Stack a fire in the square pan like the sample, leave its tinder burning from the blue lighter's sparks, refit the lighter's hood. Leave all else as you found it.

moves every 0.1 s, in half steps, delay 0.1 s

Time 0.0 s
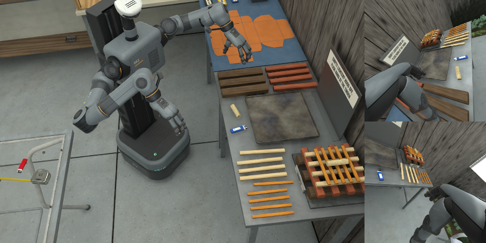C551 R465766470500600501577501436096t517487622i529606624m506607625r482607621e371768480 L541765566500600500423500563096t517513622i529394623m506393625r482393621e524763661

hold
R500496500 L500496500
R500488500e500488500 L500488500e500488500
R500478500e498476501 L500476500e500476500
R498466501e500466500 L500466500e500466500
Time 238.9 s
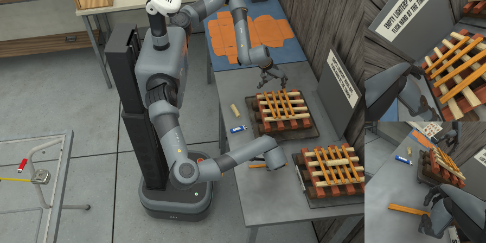C551 R567814444499600499533501594010t517528607i526565609m506544575r487540566e480746395 L582789535485599507402486487096t517513622i529394623m506393624r487460566e538708611

hold
L499494507
L498488519
L496476530
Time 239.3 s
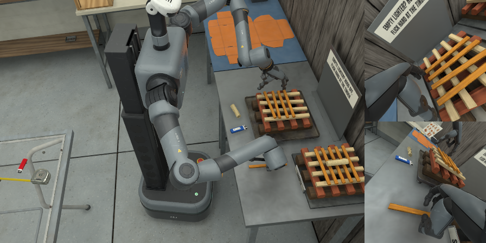C551 R567814444499600499533501594010t517528607i526565609m506544575r487540566e480746395 L582789534485599507402486487096t517513622i529394623m506393624r487460566e538707611

L494464540498502501500
L490462551497514499500
L488466556497528497500
L484476560494542496500
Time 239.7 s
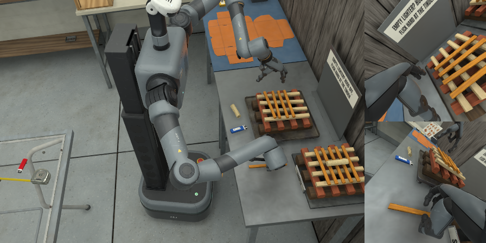C551 R567814444498600499533501594010t517528607i526565609m506544575r487540566e480746395 L581782543486599507401486492096t517513622i529394623m506393624r487460566e530704619

L482484561493552494500
L479488560492556493500
L478488558490558493500
L481490559491558495500
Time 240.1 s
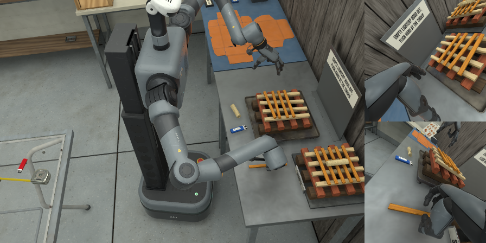C551 R567814444499600499533501594010t517528607i526565609m506544575r487540566e480746395 L577778556492600506404491528096t517513622i529394623m506393624r487460566e510702633

L481490559493558494500
L483490554493552494500
L488492545493544494500
L494494525497528497500
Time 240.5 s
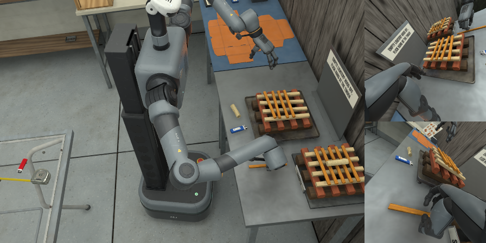C551 R567814444499600499533501594010t517528607i526565609m506544575r487540566e480746395 L573775569499600501426498567096t517513622i529394623m506393624r487460566e489699639

hold
L500500500
hold
hold
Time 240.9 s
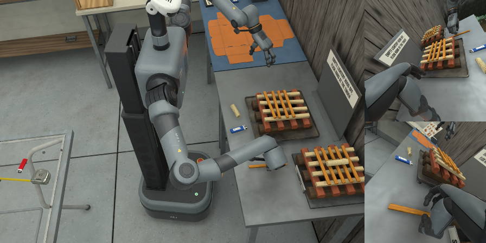C551 R567814444499600499533501594010t517528607i526565609m506544575r487540566e480746395 L572775571500600500432500573096t517513622i529394623m506393624r487460566e488699639

hold
hold
hold
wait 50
R501508502502498499500
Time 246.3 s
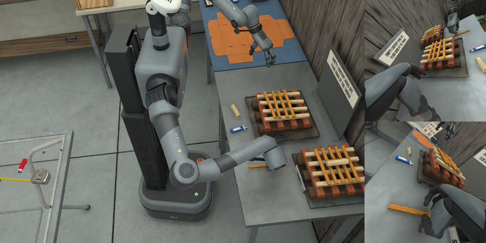C551 R567814444499600499533501594010t517528607i526565609m506544575r487540566e480746395 L572775571499600500432499573096t517513622i529394623m506393624r487460566e488699639

R503514505504498498500
R502518504504498498500
R501518502
R500518500
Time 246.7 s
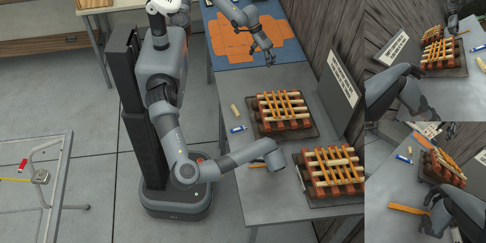C551 R567817445499600501532499595010t517528607i526565609m506544575r487540566e480747396 L572775571499600500432499573096t517513622i529394623m506393624r487460566e488699639

R500518500
R500516500
R500512500t500502500i500498500
R500508500t500504500i500496500
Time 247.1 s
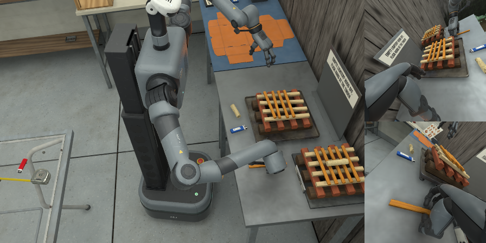C551 R567821445500600501531499595010t517528607i526565609m506544575r487540566e481749397 L572775571499600500432499573096t517513622i529394623m506393624r487460566e488699639

R498504501i500496500
R497502499i500495500
Rt500502500i500496500
Ri500496500
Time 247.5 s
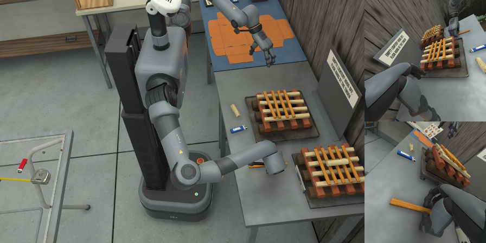C551 R567821445500600501531499595002t517532607i525559609m506544575r487540566e481750397 L572775571499600500432500573096t517513622i529394623m506393624r487460566e488699639

R500500500t500502500i500496500
R500496500t500499500i500499500
R500486500t501502499i500498498m500500498r500500498
R501466502t501505498i500496497m500500497r500500497
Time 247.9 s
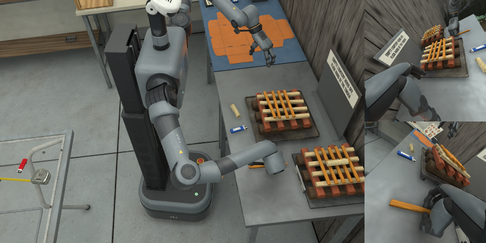C551 R567820445500600501531499595002t517532607i525557609m506544574r487540566e480749397 L572775571499600500432499573096t517513622i529394623m506393624r487460566e488699639

R503448505500504500500m500500497
R510436517498512501500t501506498i500495498m500500497r500500497e504468489
R520430533495522503500m500500497r500500497
R533436557492536506500m500500497
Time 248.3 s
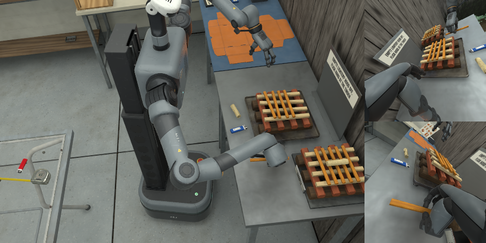C551 R568809447499600500537501593000t517534607i525557608m506544571r487540562e480745395 L572775571499600500432499573096t517513622i529394623m506393624r487460566e489699639

R544446577491548509500i500494497m500500497r500500497
R551452587491556509500
R552454588491558509500m500500497r500501497
R552454588491558509500
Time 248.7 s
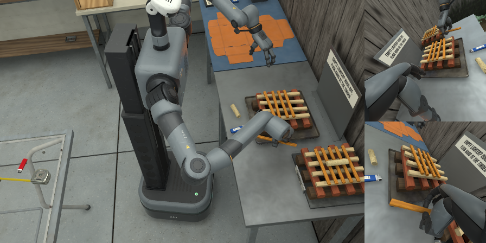C551 R578798463491599494567510573000t517534607i525556608m506544567r487540559e490744398 L572775571499600500432499573096t517513622i529394623m506393624r487460566e488699639

R552454588489558509500
R552454588488560508500i500494498m500501498r500501499
R552454588488560508500
R550454589489558509500
